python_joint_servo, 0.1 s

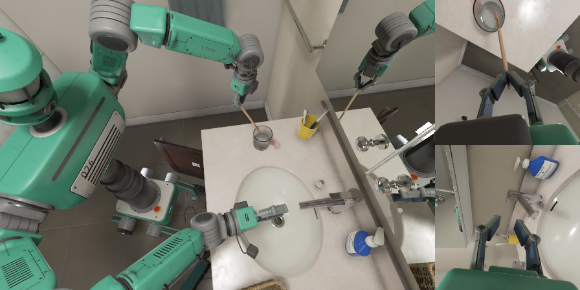R joints 117 18 41 98 -12 42 53, 702 -67 205, 88 45 -15, -14 -5 -99, 29. L joints 145 -18 -20 89 -155 69 133, 524 292 221, -11 2 -99, -46 -89 3, 7. Torso joints 232. Base. Camera 609 -221 828, -18 46 -87, 97 22 -9
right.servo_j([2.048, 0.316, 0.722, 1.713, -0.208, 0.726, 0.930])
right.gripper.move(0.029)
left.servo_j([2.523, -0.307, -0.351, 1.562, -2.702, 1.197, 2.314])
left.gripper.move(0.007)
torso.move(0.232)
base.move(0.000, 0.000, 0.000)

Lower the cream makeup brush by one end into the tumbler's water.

right.servo_j([2.047, 0.316, 0.723, 1.711, -0.210, 0.725, 0.931])
left.servo_j([2.447, -0.303, -0.350, 1.430, -2.782, 1.303, 2.474])
left.gripper.move(0.000)
